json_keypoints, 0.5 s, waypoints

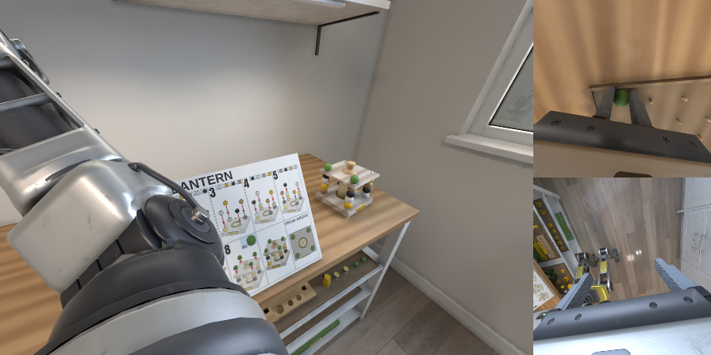R 305 -352 446, 0 0 -100, 0 -100 0, 110. L -114 593 30, 0 0 -100, 30 95 0, 27. Base. Head 62 30. Camera 83 80 466, 41 77 -50, 88 -47 0
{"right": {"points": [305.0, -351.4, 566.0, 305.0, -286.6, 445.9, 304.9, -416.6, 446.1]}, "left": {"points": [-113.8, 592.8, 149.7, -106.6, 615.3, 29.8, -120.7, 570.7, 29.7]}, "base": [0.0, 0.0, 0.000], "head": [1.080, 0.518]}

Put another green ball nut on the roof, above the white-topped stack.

{"left": {"points": [-112.3, 593.1, 162.6, -107.6, 608.5, 42.7, -117.1, 578.3, 42.6]}, "head": [1.078, 0.519]}
